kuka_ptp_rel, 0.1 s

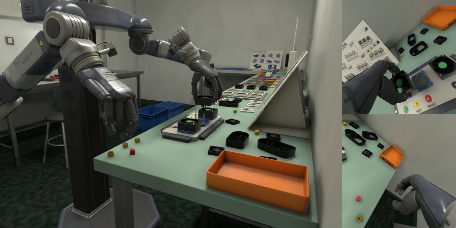R joints 84 60 -61 104 61 -85 4, 450 -416 100, 0 0 -100, 100 0 0, 23, tips 15 28 124, 24 66 126, 6 66 125, -10 40 66, -22 39 59. L joints 18 76 -76 103 41 -99 74, 487 18 101, 0 1 -100, -100 -1 0, 55, tips 15 -12 124, 23 -82 125, 6 -82 125, -10 -42 56, -22 -42 51. Torso joints 477. Base. Camera 775 -791 267, -45 85 -26, 88 47 0

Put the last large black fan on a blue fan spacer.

R: PTP_REL {A1 0.06, A2 -0.18, A3 -0.15, A4 0.05, A5 -0.17, A6 0.12, A7 -0.04}
R: GRIP(23.4)
L: PTP_REL {A1 -2.68, A2 -0.43, A3 -0.55, A4 -1.92, A5 -1.04, A6 0.27, A7 1.11}
L: GRIP(40.1)
SET_torso({t1 1.3})
